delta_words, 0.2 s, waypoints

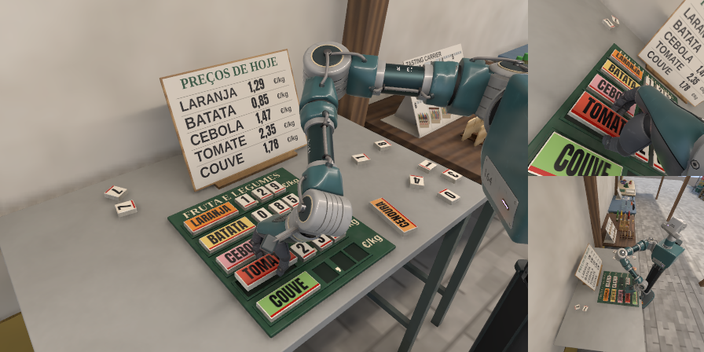R 32 609 556, -1 100 -1, -63 0 78, 42, tips 15 18 124, 23 75 125, 6 74 126, -10 43 56, -22 42 51. Base. Camera 1536, 2 58 82, 100 -3 0

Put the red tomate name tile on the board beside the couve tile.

R down 4 ccw 1 close 15t500512498i499495499m500494499r500500500l500500500 B500500500
